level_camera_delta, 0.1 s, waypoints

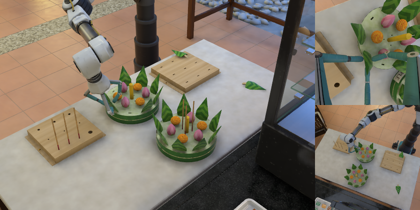R -191 999 1246, 22 94 27, 95 -14 -29, 27, tips 0 -19 167, 17 10 168, -17 10 167. Base. Camera 1056, -1 62 78, 100 1 0

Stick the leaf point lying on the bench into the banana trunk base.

R500470490500500500493t500504498i495497498m504498498 B500500500
